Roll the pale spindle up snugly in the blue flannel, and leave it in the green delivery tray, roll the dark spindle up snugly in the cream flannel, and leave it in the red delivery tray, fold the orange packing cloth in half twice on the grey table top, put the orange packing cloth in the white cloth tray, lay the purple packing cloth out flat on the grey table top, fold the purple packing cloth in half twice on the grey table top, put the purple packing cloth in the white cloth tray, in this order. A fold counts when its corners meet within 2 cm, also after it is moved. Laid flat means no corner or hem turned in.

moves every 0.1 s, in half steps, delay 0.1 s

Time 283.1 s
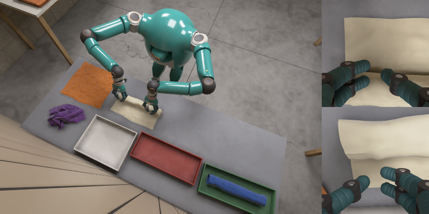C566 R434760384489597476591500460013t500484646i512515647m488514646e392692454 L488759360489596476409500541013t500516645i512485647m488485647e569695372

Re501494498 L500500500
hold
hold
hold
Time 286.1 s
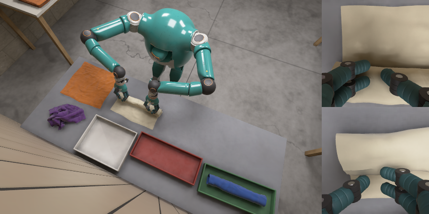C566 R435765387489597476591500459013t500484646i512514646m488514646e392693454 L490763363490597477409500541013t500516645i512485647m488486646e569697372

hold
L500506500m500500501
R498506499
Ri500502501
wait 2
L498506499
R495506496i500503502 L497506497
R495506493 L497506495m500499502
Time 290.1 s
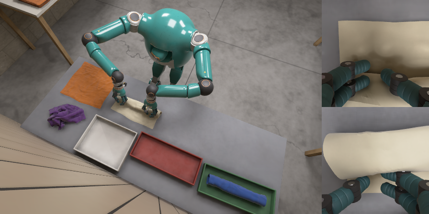C566 R433768381489597476591500459013t500484646i512515647m488514646e394696452 L487766357490597477409500541013t500516645i512485647m488485647e567699372

R498506496i500499500 L498504496
R498506496 L498504496
R498504496i500499500 L498506496
R498506496 L498506496
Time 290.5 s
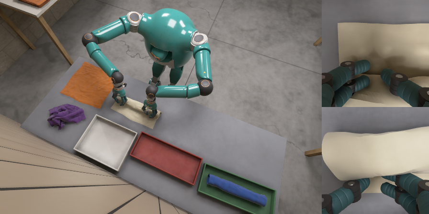C566 R432769380489597476591500459013t500484646i512514647m488514646e394696451 L486767356490597477409500541013t500516645i512485647m488485647e566699372

R498506496 L498506496
R498506496 L498506496
R500506497 L498506496
R500506497 L498504496
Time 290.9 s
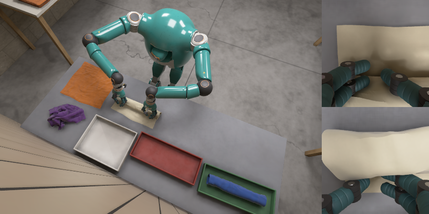C566 R432770379489597476591500459013t500484646i512514647m488514646e394697451 L486768356490597477409500541013t500516645i512485647m488486647e566700372

R498506496 L498504496
R498506496i500501500 L498506496
R498504496 L498506496
R499504494 L498504496
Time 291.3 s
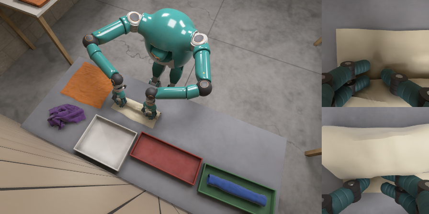C566 R431771379489597476591500459013t500484646i512514647m488514646e395698450 L486769355490597477409500541013t500516645i512485647m488486647e565701372

R499504494 L498504496
R498504496 L498506496
R497504497 L498504496
R498502499
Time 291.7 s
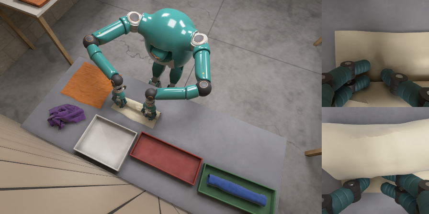C566 R431772378489597476591500459013t500484646i512514647m488514646e395698450 L485770354490597477409500541013t500516645i512485647m488486647e565701372

hold
hold
R498498496 L500500497
R496496492501500498500 L498498493499500502500
R497494487 L496494489
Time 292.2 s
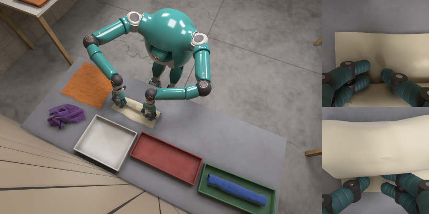C566 R431772377489597476591500459013t500484646i512515647m488514646e395699450 L485770353490597477409500541013t500516645i512485647m488486647e564702372

R496492486500498500500 L494492488499498502500
R496488492 L495488491
R500482497 L498482496
R500476500 L500478500
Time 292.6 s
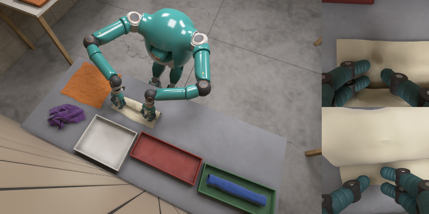C566 R430771375490597477591500460013t500484646i512515647m488514646e396698449 L484769351489596476409500541013t500516645i512485647m488486647e564701372

R500474500 L500476500
R500476500 L500478500
R500476500 L500480500
R500480503 L502482501
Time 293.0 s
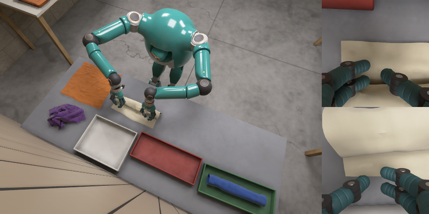C566 R430765375490597476591500460013t500484646i512515647m488514646e396696449 L484763351489596476409500541013t500516645i512485647m488486647e564699372

R501484506 L503484505
R504488511 L506486512
R507488516 L507488516
R509492520 L509492518
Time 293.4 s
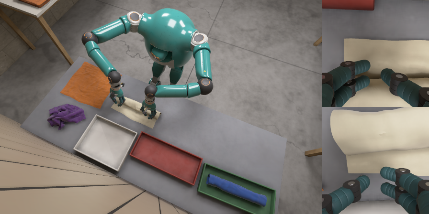C566 R430762376490597476591500460013t500484646i512515647m488514646e395694450 L485760352489596476409500541013t500516645i512485647m488486647e565697372

R509494520 L508494519
R507496516 L506496515
R504496511 L504498511
hold
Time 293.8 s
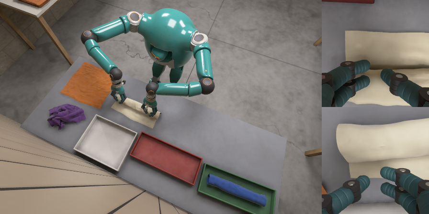C566 R432760380490597476591500460013t500484646i512515647m488514646e394693452 L487759356489596476409500541013t500516645i512485647m488486647e567696372

hold
hold
R503504505 L502502504
R505506509 L505504509
R504508511e497496503 L505506509501500498500
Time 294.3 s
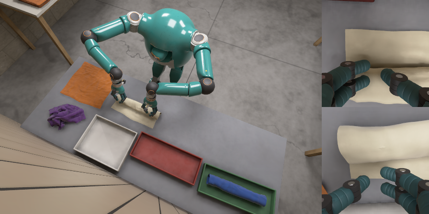C566 R433760381490597476591500460013t500484646i512515647m488514646e393693453 L487759357489596476409500541013t500516645i512485647m488486647e567696372

R504508508 L505506507
R502510504 L502508504
R500510503 L500508503
R502512501 L499512502
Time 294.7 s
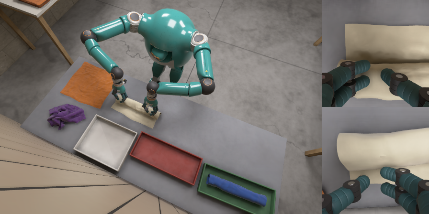C566 R434762383490597476591500460013t500484646i512515647m488514646e393693453 L488760359490597476409500541013t500516645i512485647m488486647e568696372

R500510500 L500512500
R500508500
hold
R500500500
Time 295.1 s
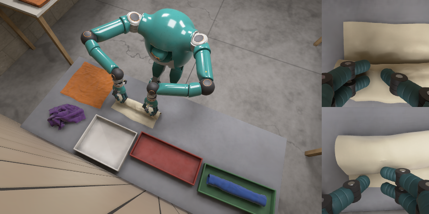C566 R434764383490597476591500460013t500484646i512515647m488514646e393694453 L488762359490597477409500541013t500516645i512485647m488486647e568698372

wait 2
R500502500 L498502499
R498504499 L498504499
R498506499 L498506499
R500506497 L498506499
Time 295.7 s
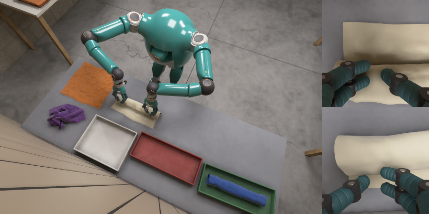C566 R433764383490597476591500460013t500484646i512515647m488514646e393694453 L488763359490597476409500541013t500516645i512485647m488486647e568698372

R501506498 L500508500
R500508500 L500508500
hold
hold
hold
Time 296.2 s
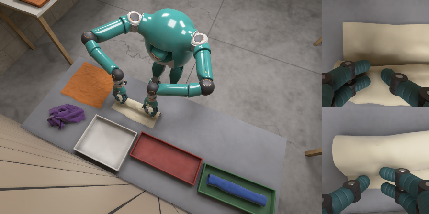C566 R434765383490597476591499460012t500484646i512513646m488514646e393694453 L488763358490597476409500541013t500516645i512485647m488486646e567698372

Ri500502502
Lm500499501
Ri500503502
hold
Lm500498501
R498508499i500504502
R497506497 L498506499
R497506495 L497506495
R495506493i500505503 L498506493
R495504493 L496504492
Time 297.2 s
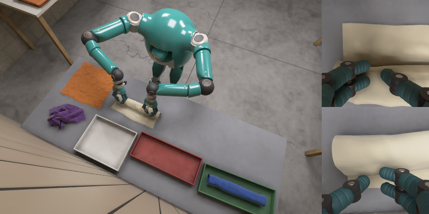C566 R433765382490597476591499460012t500484646i512513646m488514646e393695452 L487763358490597476409500541013t500516645i512485647m488486646e567698372

R495504493 Lm500498502
R496506492i500505502 L495506493
R498506493 L495506493
R498506493 L497506495
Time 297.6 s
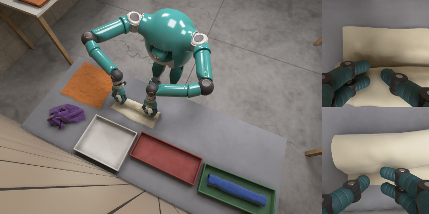C566 R433765381490597476591500460013t500484646i512514647m488514646e393695452 L487763357490597476409500541013t500516645i512485647m488486647e567698372

R497506495 L497506495m500498501
R497506495 L498506493
R497506495 L498506493
R498506493
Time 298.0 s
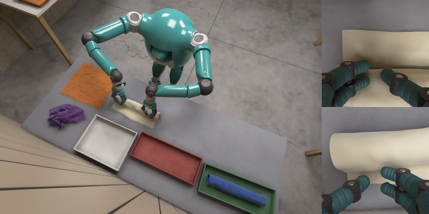C566 R432765380490597476591500459013t500484646i512515647m488514646e394695452 L486763355490597476409500541013t500516645i512485647m488486647e566698372

L500504497
Lm500498501
L500504500
Ri500503501
hold
R500506500 L500506497
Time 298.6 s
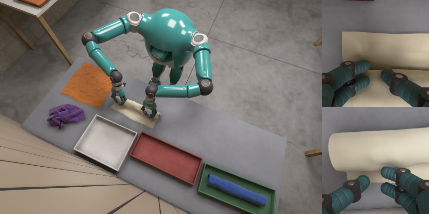C566 R432765379490597476591500460013t500484646i512515647m488514646e394695451 L486763355490597476409500541013t500516645i512485647m488485647e566699372

R500508497 L498508496
R498508496 L498508496
R498506496i500503501 L500506497
R498504496 L500506497m500498500
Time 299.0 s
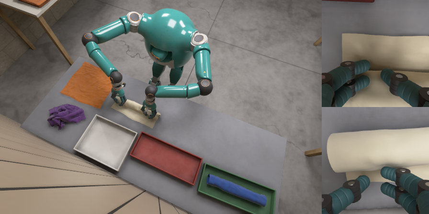C566 R432766378490597476591500460013t500484646i512515647m488514646e394695451 L485764354490597476409500541013t500516645i512485647m488485647e565699372

R500504497i500501500 L498504496
R500506497 L498504496
R498506496 L498506496m500499500
R498508496i500500499 L498506496
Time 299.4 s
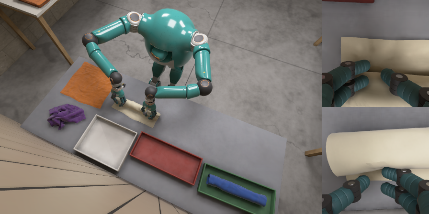C566 R431766378490597476591500460014t500484646i512516647m488514646e395696450 L485765353490597476409500541014t500516645i512485647m488484647e565699372

R498508496 L500508497m500501500
Ri500499500
hold
Ri500499500
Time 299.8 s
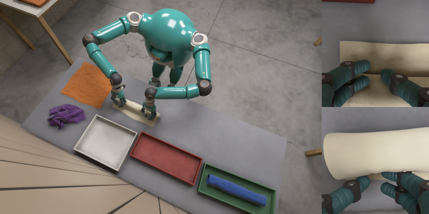C566 R431768377490597476591500460014t500484646i512516646m488514646e395697450 L485766353490597476409500541013t500516645i512485647m488485647e565700372

Ri500499500
R500502500i500499500 L498500499
R500504497i500498500 L498502499m500501500
R498504496 L497504497
R498506496 L498506496
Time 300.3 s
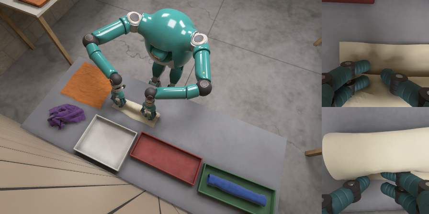C566 R431768376490597476591500460013t500484646i512515647m488514646e395697450 L485766352490597476409500541013t500516645i512485647m488485647e565700372

R498506496 L498506496
R498506496 L498506496
R498506496 L498506496
R498506496 L498506496
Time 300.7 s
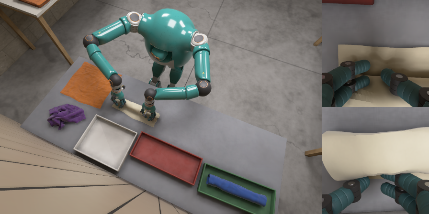C566 R430769376490597476591500460013t500484646i512514647m488514646e395698449 L484767352490597477409500541013t500516645i512485647m488485647e564701372

R498506496 L498506496
R498506496i500501500 L498506496m500500499
R498506496 L498506496
R498504496 L498504496
